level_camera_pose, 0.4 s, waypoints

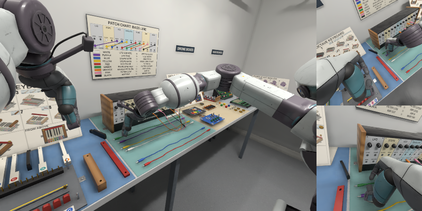R -150 413 633, -34 94 -10, -17 4 98, 8, tips 24 38 133, 26 78 135, 9 55 92. L -213 212 344, 25 96 -9, 49 -21 -85, 8, tips 24 -38 133, 26 -79 135, 9 -55 93. Base. Camera 450, 3 36 93, 100 -7 0
R462603408466594490483504598008t500500500i500500500m500500500 L447553336525596491549479415008t500500500i500500500m500500500 B500500500

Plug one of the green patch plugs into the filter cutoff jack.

R455611406467594490483505599008t499500500 Li499499500
